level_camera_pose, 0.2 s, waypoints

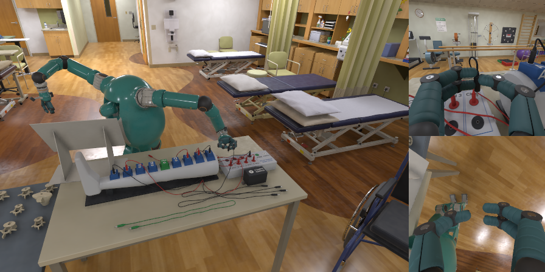R -998 652 1437, 2 100 0, -78 2 62, 19, tips 0 -18 130, 12 17 131, -12 18 130. L 161 752 1199, 13 -5 -99, -99 5 -13, 2, tips 0 11 128, 12 -8 130, -12 -9 129. Base. Camera 912, 1 49 87, 100 -2 0
R250663609502600500422502562019t500500500i500500500m500500500 L540688550513495401401505487002t500500500i500500500m500500500 B500500500

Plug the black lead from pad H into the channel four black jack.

R251663609502600500421502561019t500499500 L539700552505496400400506494000t500485489i500513492m500514492
